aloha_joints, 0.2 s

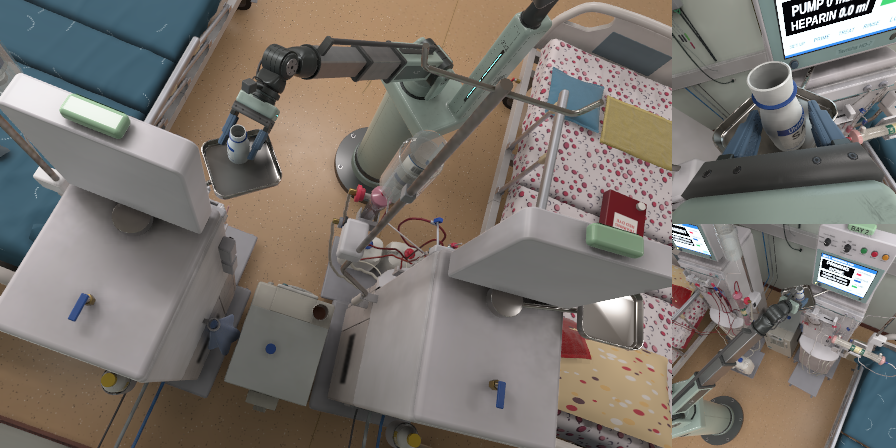R joints -11 124 177 209 26 -65 156, 926 252 870, 72 54 -44, 60 -80 0, 65. Camera 1111 729 1889, -29 -20 -94, -88 44 18
[-0.184, 2.169, 0.177, 0.209, 0.457, -1.141, 2.722, 0.69]

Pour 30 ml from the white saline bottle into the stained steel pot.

[-0.187, 2.160, 0.177, 0.208, 0.466, -1.115, 2.717, 0.66]
